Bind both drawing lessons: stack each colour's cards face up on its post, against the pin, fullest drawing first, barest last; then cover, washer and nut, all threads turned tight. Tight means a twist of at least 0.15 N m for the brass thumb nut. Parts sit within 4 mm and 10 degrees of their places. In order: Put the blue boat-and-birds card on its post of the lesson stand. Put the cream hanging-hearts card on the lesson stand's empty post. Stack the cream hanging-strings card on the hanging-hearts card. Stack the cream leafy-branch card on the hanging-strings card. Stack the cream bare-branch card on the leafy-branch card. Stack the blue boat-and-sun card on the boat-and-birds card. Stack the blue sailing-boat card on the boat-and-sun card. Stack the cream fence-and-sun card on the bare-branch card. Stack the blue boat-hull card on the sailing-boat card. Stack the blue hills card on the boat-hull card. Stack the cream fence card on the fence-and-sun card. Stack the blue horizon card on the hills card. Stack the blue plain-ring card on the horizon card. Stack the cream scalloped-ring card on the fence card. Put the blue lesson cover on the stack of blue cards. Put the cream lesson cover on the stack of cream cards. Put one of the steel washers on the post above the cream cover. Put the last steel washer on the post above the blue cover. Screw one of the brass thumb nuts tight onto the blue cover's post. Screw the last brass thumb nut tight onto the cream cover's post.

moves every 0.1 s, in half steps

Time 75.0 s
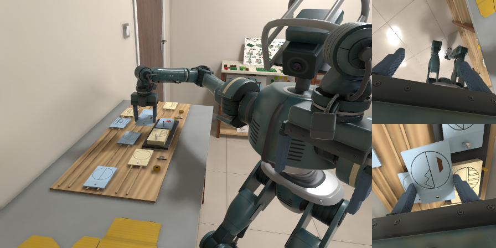C526 R459620501499600500599501490072e522576536 L556567329500600500438500579110e629528316

R578502574500498500500e601502527
R573504571
R566508563
R548514544
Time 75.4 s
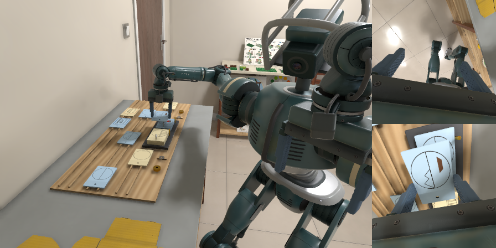C526 R474621516499600500600501491072e543576540 L556567329500600500438500579110e629528316

R529516526501498497500
R510510511
R503504503500500500500
hold
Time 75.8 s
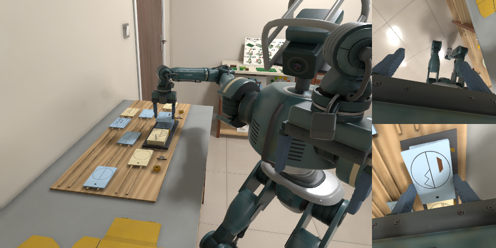C526 R476623518500600500600500491073e548576540 L556567328500600500438500579110e629528316

hold
R498500501
R499500503
R501504502
